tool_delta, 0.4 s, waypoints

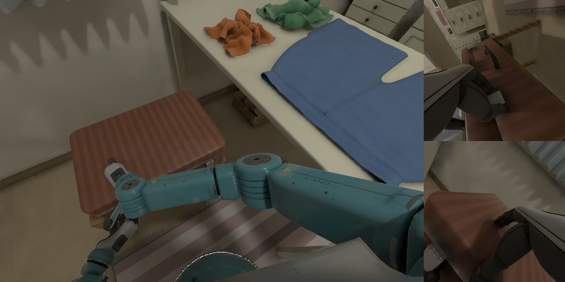R -293 568 201, -20 96 19, -68 -27 68, 96, tips 15 -18 121, 22 106 124, 4 107 125. L -305 641 116, -46 42 78, -86 0 -51, 12, tips 16 -30 124, 17 -68 125, 6 -45 62. Base. Head -14 58. Camera 1125, 0 85 53, 100 0 0

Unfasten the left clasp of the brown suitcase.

R491509509502499500499t493514503i500500500m500486503 L505498487501501500488t503463482i504535484m500500500 B500500500
